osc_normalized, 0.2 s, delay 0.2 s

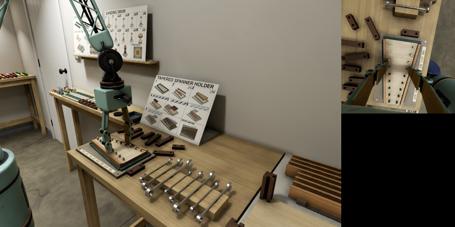R 461 -239 61, 0 -1 -100, -100 -1 0, 83. Base. Camera 12 -930 481, 70 62 -34, 66 -75 -1

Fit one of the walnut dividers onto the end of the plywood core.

[0.127, -0.098, 0.073, -0.003, -0.001, -0.139, 0.19, 0.000, 0.000, 0.000]
